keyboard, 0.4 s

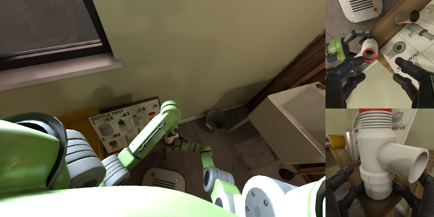R 48 846 263, -92 14 37, 37 -1 93, 98, tips 19 -56 146, 18 58 146, -18 29 144, -18 -35 147. L 20 664 270, -4 99 13, -89 -10 44, 57, tips 18 36 147, 18 -36 146, -18 -36 146, -18 35 146. Base. Camera 1674, 0 85 53, 100 0 0

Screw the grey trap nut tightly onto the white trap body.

R> x1 L> a62 r56 w41 i13 q15 j1 x1
